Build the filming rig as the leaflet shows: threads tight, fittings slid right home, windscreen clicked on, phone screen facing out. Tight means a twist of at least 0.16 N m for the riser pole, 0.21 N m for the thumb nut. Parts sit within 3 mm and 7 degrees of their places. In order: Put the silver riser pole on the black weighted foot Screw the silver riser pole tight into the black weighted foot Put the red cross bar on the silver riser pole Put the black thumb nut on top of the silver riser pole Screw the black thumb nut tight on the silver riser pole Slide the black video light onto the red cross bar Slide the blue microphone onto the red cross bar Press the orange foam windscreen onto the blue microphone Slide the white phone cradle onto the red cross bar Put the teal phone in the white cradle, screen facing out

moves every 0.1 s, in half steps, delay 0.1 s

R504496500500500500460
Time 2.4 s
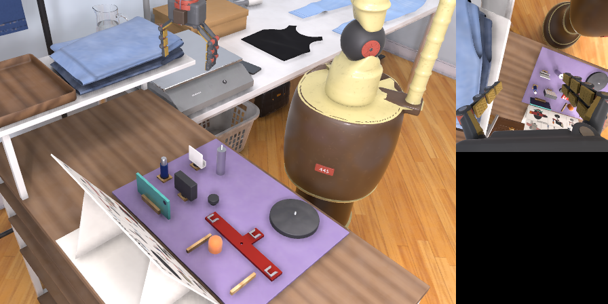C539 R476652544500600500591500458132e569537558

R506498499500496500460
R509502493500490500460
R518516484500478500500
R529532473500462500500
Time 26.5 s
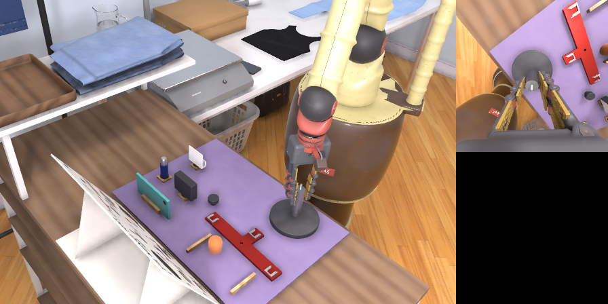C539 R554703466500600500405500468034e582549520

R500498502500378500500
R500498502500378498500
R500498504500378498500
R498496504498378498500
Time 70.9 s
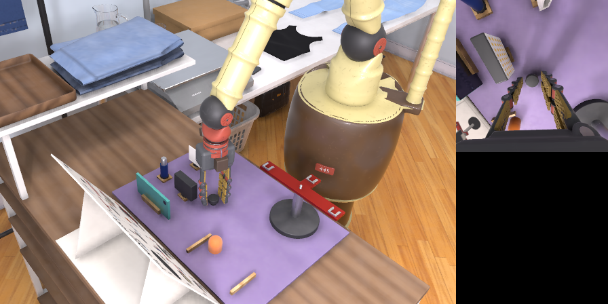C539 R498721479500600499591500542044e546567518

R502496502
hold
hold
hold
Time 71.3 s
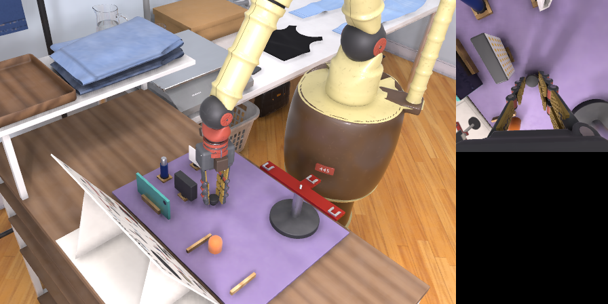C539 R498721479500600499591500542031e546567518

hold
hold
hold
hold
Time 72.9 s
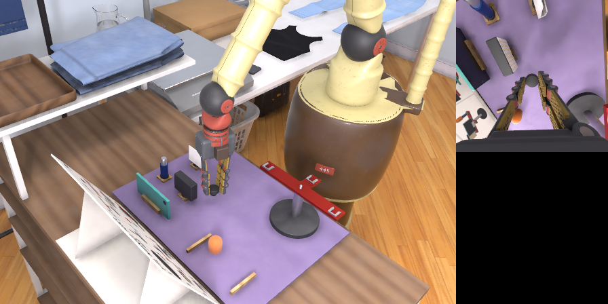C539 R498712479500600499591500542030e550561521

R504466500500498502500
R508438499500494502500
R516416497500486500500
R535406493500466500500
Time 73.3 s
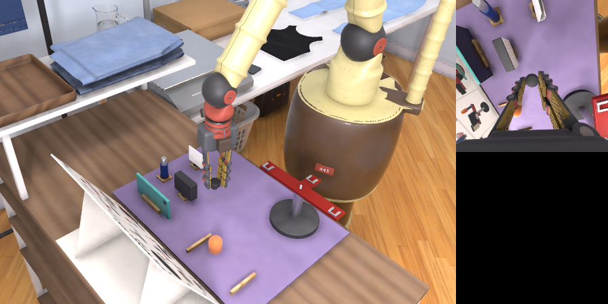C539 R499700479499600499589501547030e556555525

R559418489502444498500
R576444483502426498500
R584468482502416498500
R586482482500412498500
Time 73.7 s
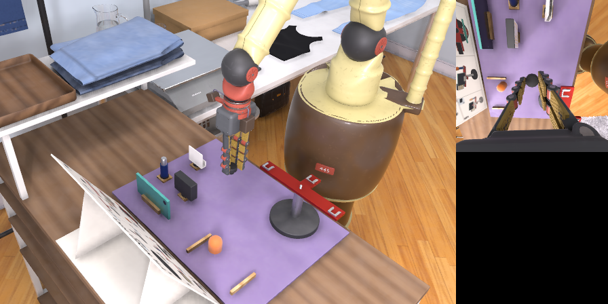C539 R511689476499600500562501578030e566548528

R586484482500412498500
R586484482500414498500
R586486482500414498500
R586486484498412498500
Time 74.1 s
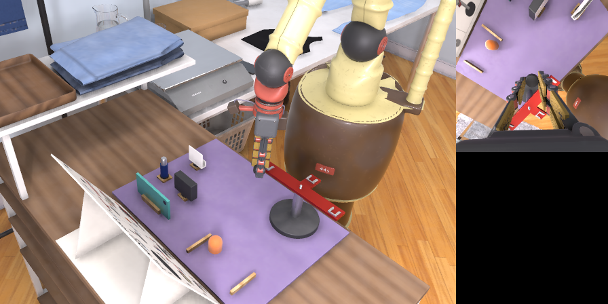C539 R531686471499600500495499600030e578543530

R586486484498414496500
R580486485500420496500
R570486486500428498500
R555490489500442498500
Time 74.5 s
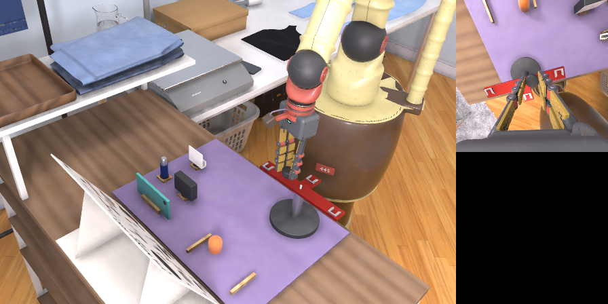C539 R548683468499600501440499580030e586541532

R541494492500458498500
R524504496498474498500
R510512499498488498500
R504512502500496498500
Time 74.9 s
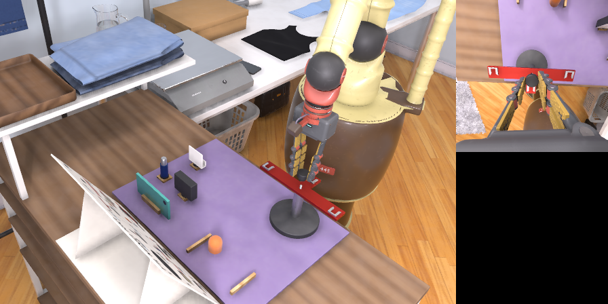C539 R554684466500600500425500566030e588540532

R500506502
hold
hold
hold
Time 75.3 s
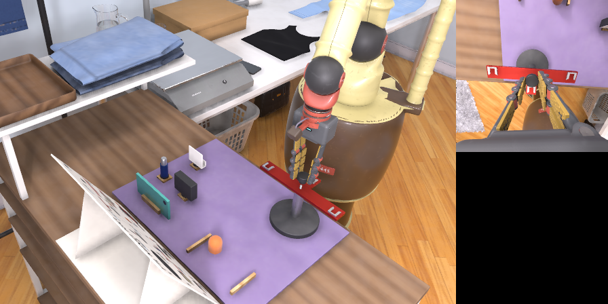C539 R554685466500600501424500565030e587541531

hold
hold
R498498504
R496498504
hold
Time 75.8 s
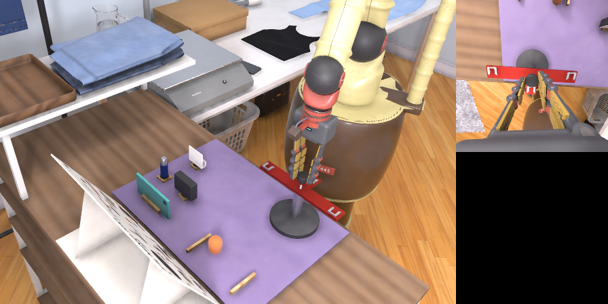C539 R554686466500600501424500565030e587541531

hold
hold
R502504504498500500500
R502510504
R500512504498500500500
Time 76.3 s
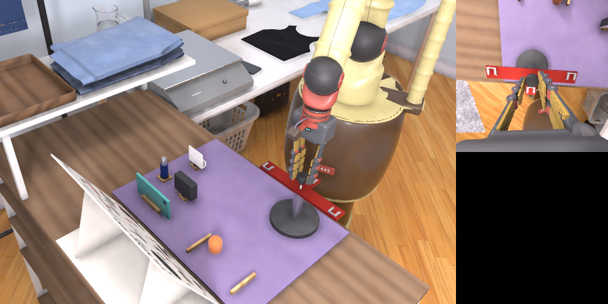C539 R554687466500600500424500565030e587541530

R498508502
R500508502
R500508502
R500506502
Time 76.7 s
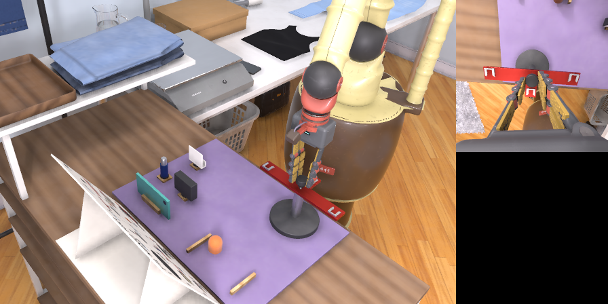C539 R554689466500600500424501565030e586542529

R500502504
hold
hold
R500500502498526500500
R500500502498556500500
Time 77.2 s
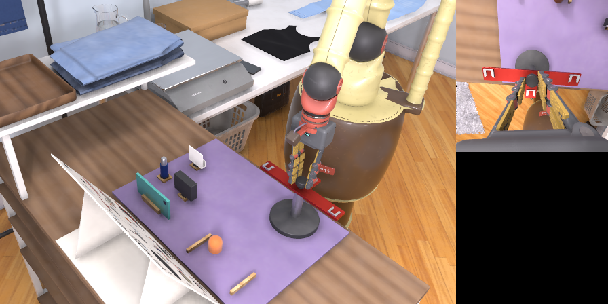C539 R554690466500600500425500566030e586543529

R500500502500586500500
R500500502500608500500
R500500502500620500500
R500500502500624500500
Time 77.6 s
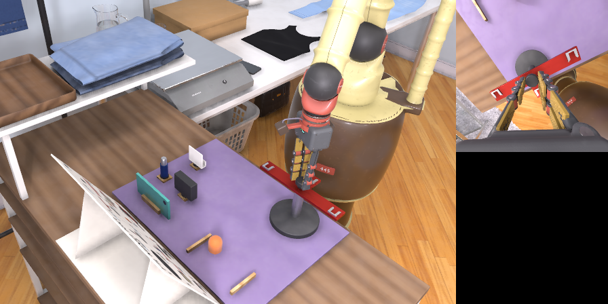C539 R554690466500600499493501600030e586542529

R500500504500624500500
R500500504500624500500
R500500504500624500500
R500500504500624500500
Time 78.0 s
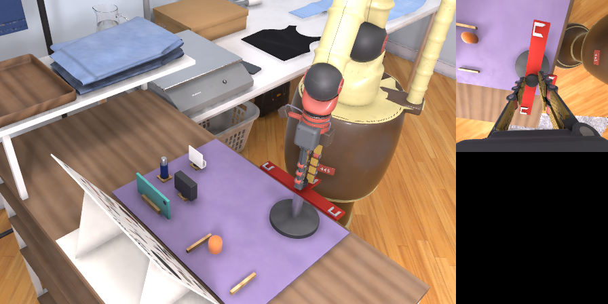C539 R554690466499600499566501575030e586542529

R500500504500624500500
R500500504500624500500
R500500504500624500500
R500500504500622500500
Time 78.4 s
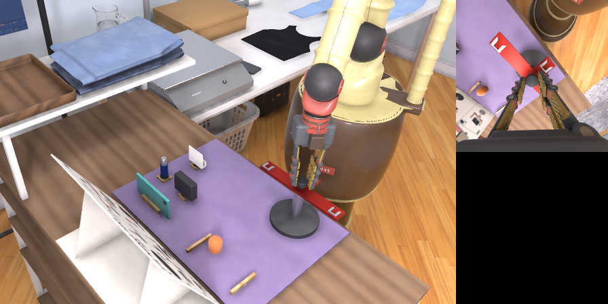C539 R554690466499600500599501485030e586543529

R499500506500622500500
R499500506500624500500
R499500506502624500500
R502500504502624500500
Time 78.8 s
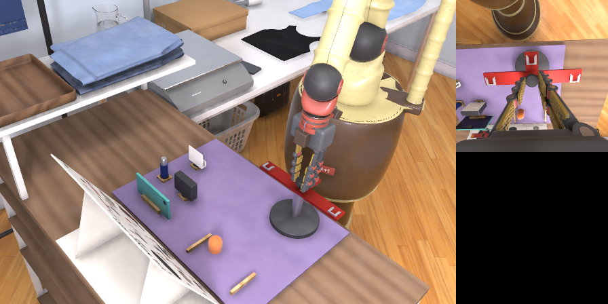C539 R554690466499600500559500420030e586543529

R501500506500624500500
R501500506500622500500
R502500504500622500500
R502500504500622498500
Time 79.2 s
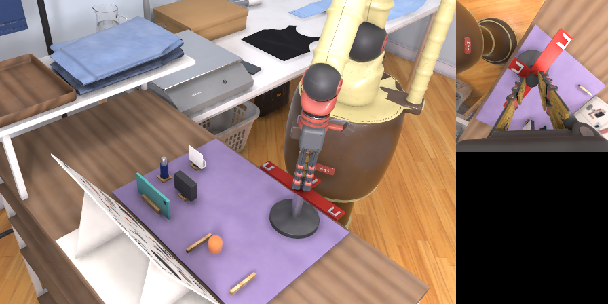C539 R554690466500600500464500407030e586543528

R502500504500624498500
R502500504500624500500
R502500504500622500500
R502500504500618498500
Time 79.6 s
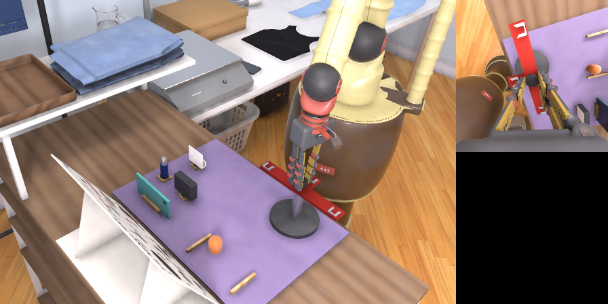C539 R554690466500600500408500460030e586543529

R502500502500598498500
R502500502500572500500
R502500504500540500500
hold
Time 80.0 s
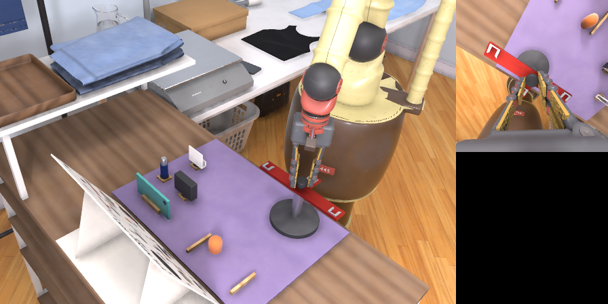C539 R554690466500600499402500522030e586543529

hold
R500500502500500498500
hold
hold
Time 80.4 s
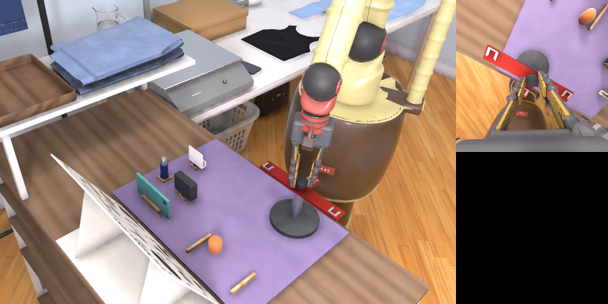C539 R554690466500600499403501525030e586543529

R500500504500500500515
R500500504500500500508
hold
hold
hold
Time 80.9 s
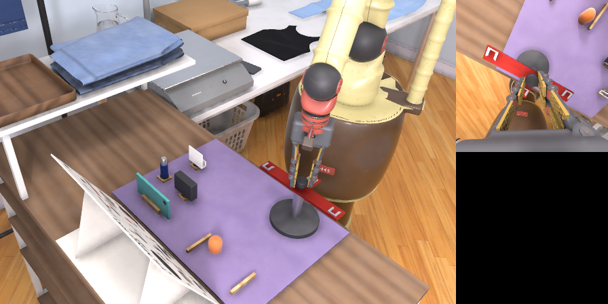C539 R554690466500600499403500526030e586543529

R500498502
R500496502500492500500
R500496502500454500500
R500496500500410500500
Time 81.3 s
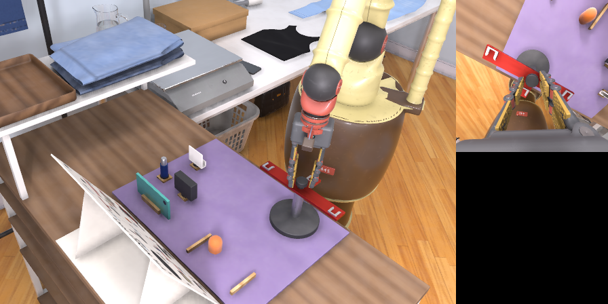C539 R554690467500600500403500524038e586543529

R500496500500386500500
R500496502498380500500
R500496504498378500500
R500496504500378500500
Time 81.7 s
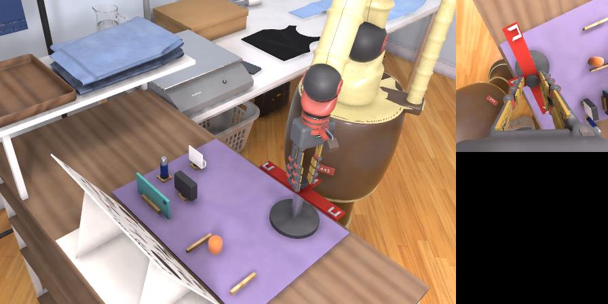C539 R554690466500600500413500451038e586543529

R498498502500378500500
R498498502500378500500
R500498504500378500500
R500496504500378500500
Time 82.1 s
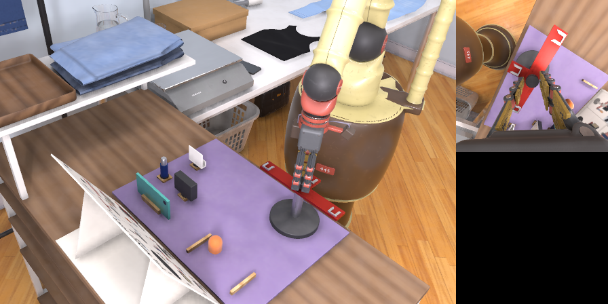C539 R554690466500600500483500401038e586543528

R500496502500378500500
R500496502500378500500
R500498502500378498500
R500498502500378498500
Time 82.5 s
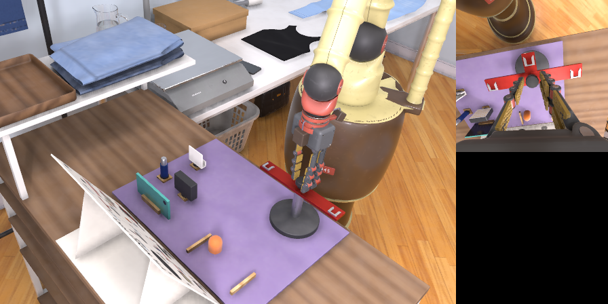C539 R554690466500600500567500425038e586543529

R498498502500378500500
R500498504500378500500
R500498504500378500500
R500496502498378500500
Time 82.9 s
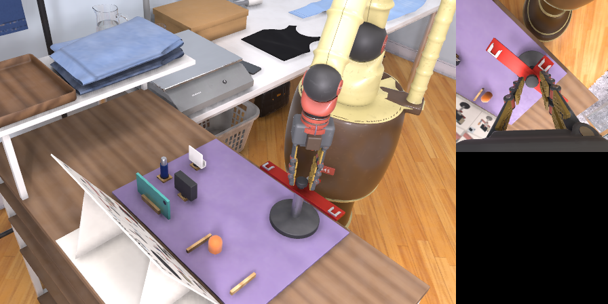C539 R554690466500600501599500516038e586543528

R500496502498378500500
R500496502500380500500
R500498502500378500500
R500498502500378500500
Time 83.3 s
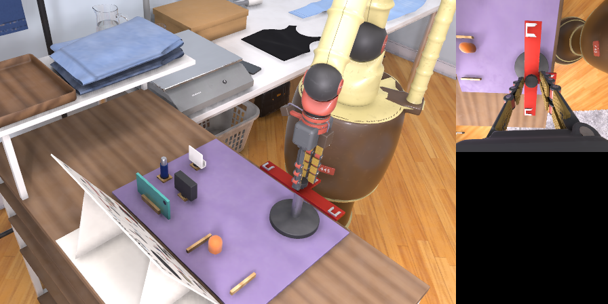C539 R554690466500600500559500581038e586543528

R500498504500378500500
R500496504500378500500
R500496502498380500500
R500496502498392500483
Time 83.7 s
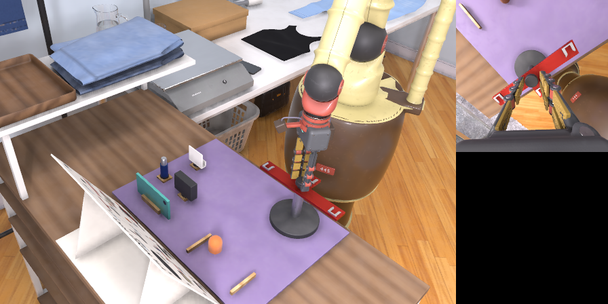C539 R554690466499600500463500593038e586543529

R498498502500432500500
hold
R500498502500496500500
hold
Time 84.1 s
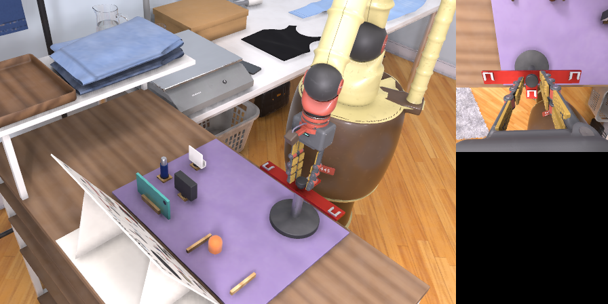C539 R554690466499600500429500571037e586543529

hold
hold
hold
hold
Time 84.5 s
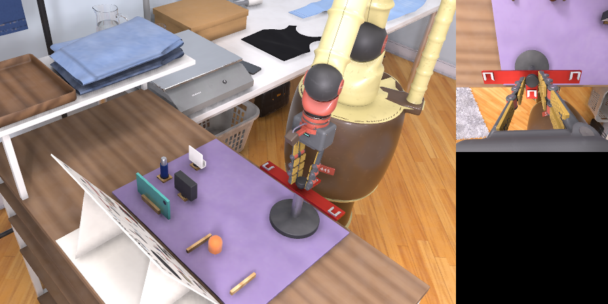C539 R554690466499600500429500571030e586543529

hold
R500496504500508500500
R500496502500546500500
R500498502500590500500
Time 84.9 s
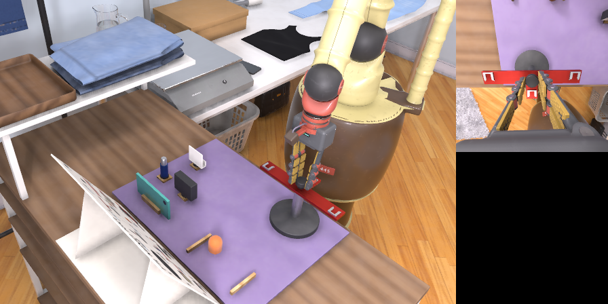C539 R554690466499600500433500575030e586543529

R498498504500614500500
R498498504500620500500
R500498504500622500500
R500498504500622500500
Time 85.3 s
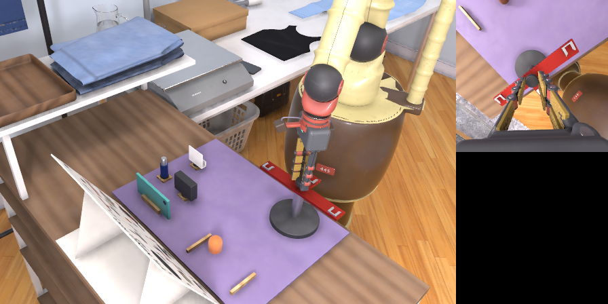C539 R554690466499600500498500600030e586543528

R500498504500622500500
R499498506500622500500
R499498506500622500500
R499498506500622500500
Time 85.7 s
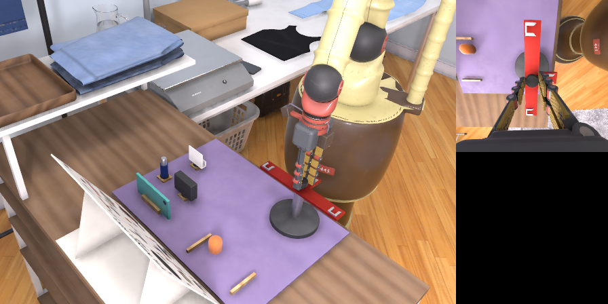C539 R554690466500600500577500564030e586543528

R499498506500622500500
R499498506500622500500
R501498506500624500500
R501498506502624500500
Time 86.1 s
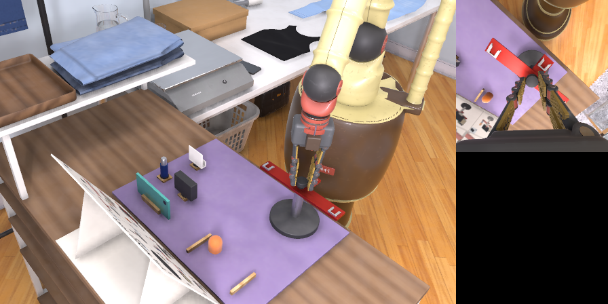C539 R554690466500600500598500481030e586543528

R501498506502622500500
R501498506500622500500
R502498504500622500500
R502498504502622500500
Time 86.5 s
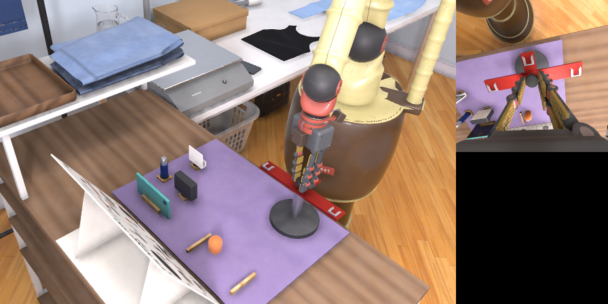C539 R554690466500600499536499407030e586543529

R502498504502622500500
R502498504500622500500
R502498504500622500500
R502498502500622498500
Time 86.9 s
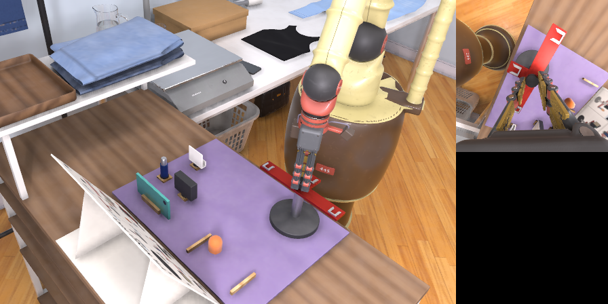C539 R554690466500600499450499413030e586543529

R502498502500622498500
R502498502500622500500
R502498502500620500500
R500498502500610498500
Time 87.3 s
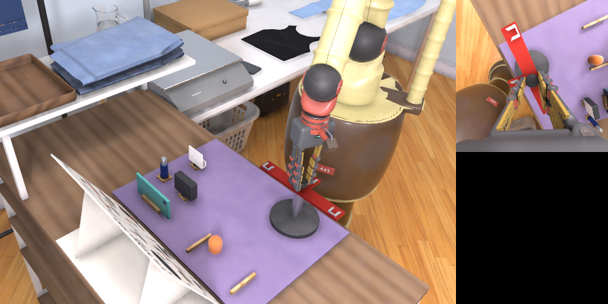C539 R554691466499600499404499474030e586543529

R500498502500570498500
hold
hold
hold
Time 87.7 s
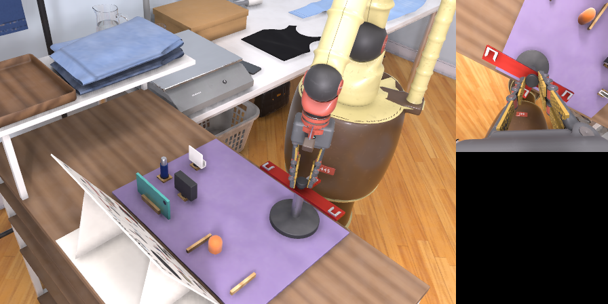C539 R554691466499600499403500526030e586543528

R500498502500500500515
R500498502500500500508
hold
hold
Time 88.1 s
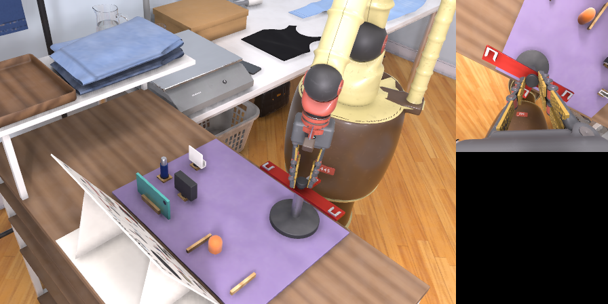C539 R554691466499600500403500526034e586543528

hold
hold
R500496504500476500500
R500496504500432500500
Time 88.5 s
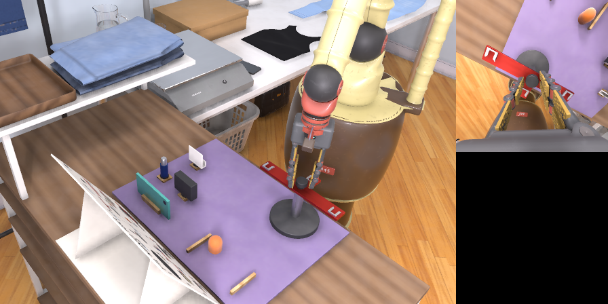C539 R554691466499600500403500524038e586543528

R500496502500398498500
R500496502500382498500
R500498502500378500500
R500498504498378500500
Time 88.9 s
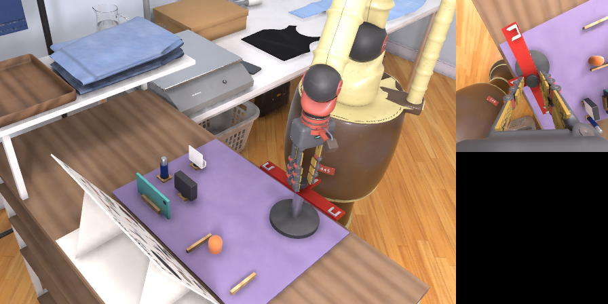C539 R554691466500600500418500443038e586543528

R500496504500378500500
R498496502500378500500
R500498502500378498500
R500498502500378498500
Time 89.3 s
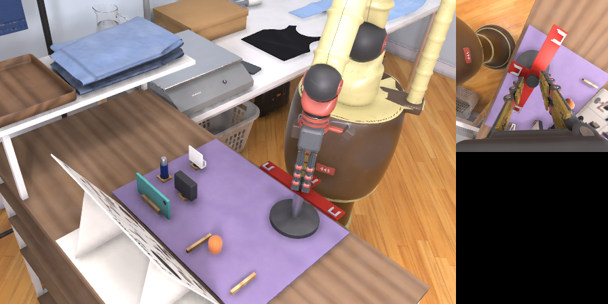C539 R554691466500600500493500400038e586543528

R500496502500378500500
R500496504500378500500
R500498504500378500500
R498498502500378500500
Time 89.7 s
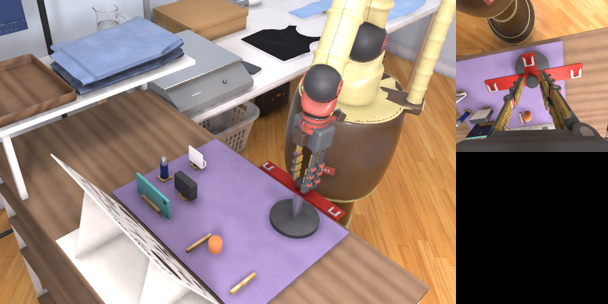C539 R554690466500600500566500425038e586543528

R500498502500378500500
R500496502500378500500
R500496504500378500500
R500496502500378498500
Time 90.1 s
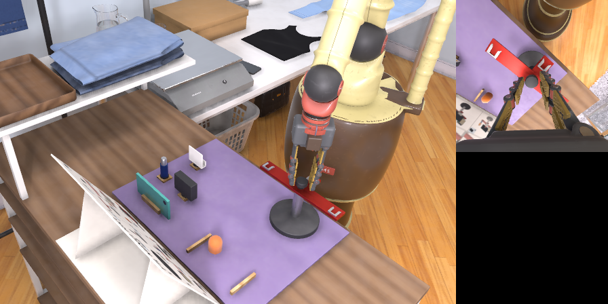C539 R554690466499600500600501504038e586543528

R500498502500378498500
R498498502498378500500
R498498502498378500500
R500496504500378500500
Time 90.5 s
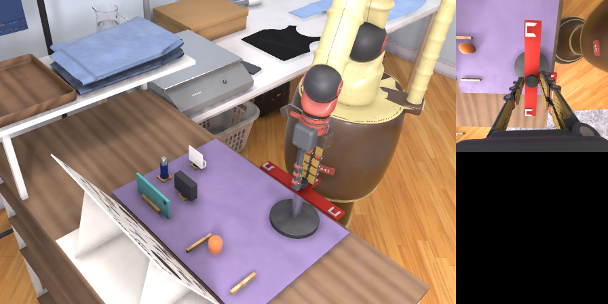C539 R554691466500600500550500587038e586543528

R500496502500378500500
R500498502500378500500
R500498502500380500500
R500498502498382500500
